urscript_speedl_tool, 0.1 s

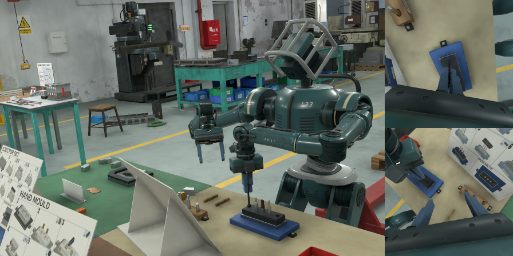R 34 495 1563, 4 79 -61, -100 1 -6, 74. L 151 576 1428, 1 100 -1, 98 -1 20, 5. Base. Camera 703, -2 23 97, 100 9 0

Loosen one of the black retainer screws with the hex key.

speedl(in_tool([0.000, 0.000, 0.000, 0.00, 0.00, 0.00]), a=5) # right
rq_move(83) # right
speedl(in_tool([-0.002, -0.004, -0.001, 0.00, -0.01, -2.04]), a=5) # left
rq_move(255) # left
set_base([0.000, 0.000, 0.00])
